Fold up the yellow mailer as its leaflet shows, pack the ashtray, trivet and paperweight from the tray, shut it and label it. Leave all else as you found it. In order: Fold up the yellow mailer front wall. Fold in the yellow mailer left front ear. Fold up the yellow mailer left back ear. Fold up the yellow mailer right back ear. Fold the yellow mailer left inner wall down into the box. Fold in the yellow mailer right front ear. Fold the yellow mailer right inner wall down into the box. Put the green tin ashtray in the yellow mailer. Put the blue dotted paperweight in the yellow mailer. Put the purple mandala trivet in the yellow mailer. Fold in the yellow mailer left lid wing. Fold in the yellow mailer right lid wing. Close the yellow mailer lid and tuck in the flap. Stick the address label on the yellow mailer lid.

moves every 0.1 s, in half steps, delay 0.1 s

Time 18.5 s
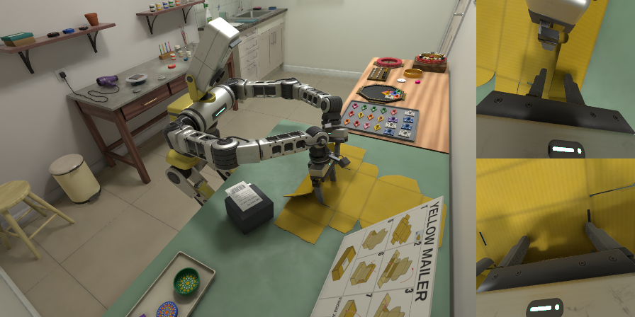C539 R563666403523596483441500420110e480614400 L573658431496589455421525556035e551620522

hold
hold
hold
hold
L510530495502498498500
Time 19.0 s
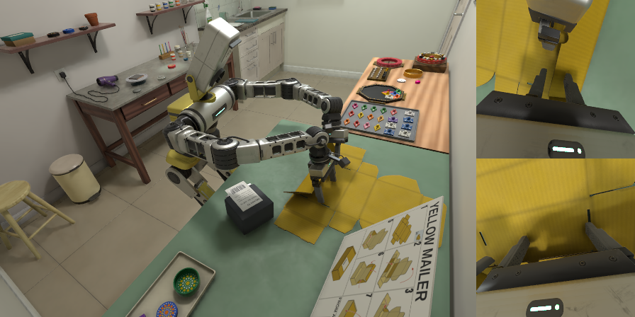C539 R563666403523596483441500420110e480614400 L573659431496589455421525556035e551620522

L512534495504498500500
hold
hold
hold
hold
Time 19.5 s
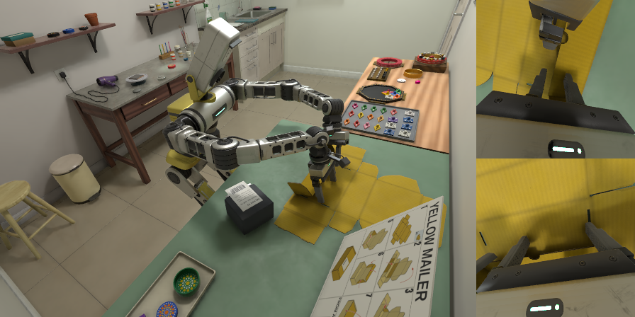C539 R563666403523596483441500420110e480614400 L574661430496590456421524556035e551621521

L494498508
L477474519502500500510
R496526502 L462468530512500507500
R496524502 L452474534519500515491
R496522502 L446494535525500519500
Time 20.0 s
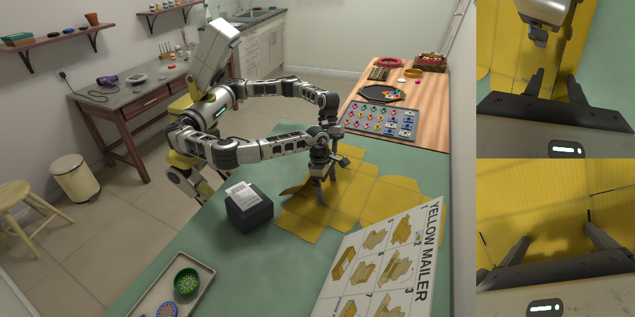C539 R563666403522596483441500419110e480613400 L567655436492592462419516557045e552617525

R498516502 L444508537525500521500
R498508502 L463510524515500515500
R498498502 L488506509506500506466
R498490500
R500484504 L498500504
